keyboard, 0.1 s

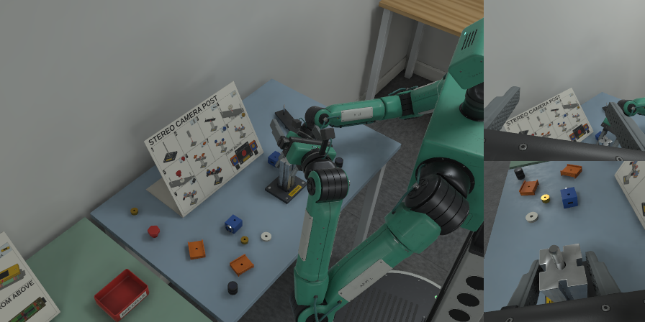R 146 1336 1271, -53 58 -61, -76 0 65, 54. L 130 893 988, -27 7 96, 90 38 22, 110. Base. Camera 1444, 0 71 70, 100 0 0

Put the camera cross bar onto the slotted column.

R> d7 r8 w8
